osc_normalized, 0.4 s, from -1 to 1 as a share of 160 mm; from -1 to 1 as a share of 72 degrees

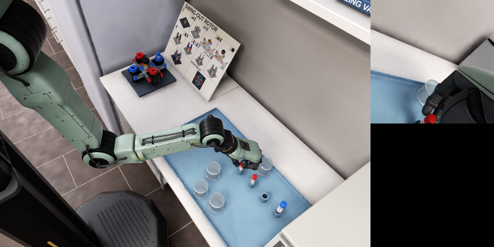R 542 -278 79, 2 -1 -100, 84 -54 2, 13, tips 20 39 149, 31 70 151, 8 73 150, -13 49 80. Base. Camera 91 -565 949, 36 51 -79, 81 -59 -2

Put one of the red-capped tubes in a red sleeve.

[0.000, 0.000, 0.000, 0.000, 0.000, 0.000, 1.00, -0.001, -0.004, -0.005, 0.002, -0.012, -0.005, 0.006, -0.039, 0.001, 0.000, 0.000, 0.000, 0.000, 0.000, 0.000]
